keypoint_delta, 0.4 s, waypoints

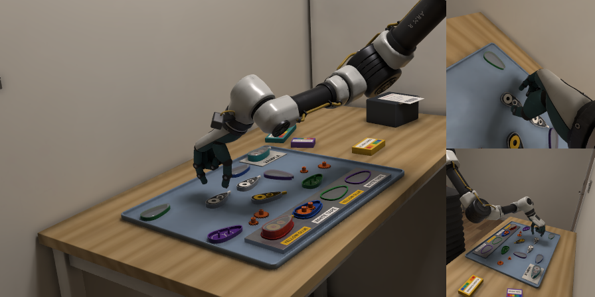R -57 485 1255, 0 100 0, -82 0 57, 26, tips 15 18 124, 15 75 126, 6 44 74, -10 40 66, -21 39 60. Base. Camera 546, -2 31 95, 100 8 0

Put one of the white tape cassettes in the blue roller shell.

R500535499497501503504501497t500500500i500500500m500500500r500500500l500499499 B500500500
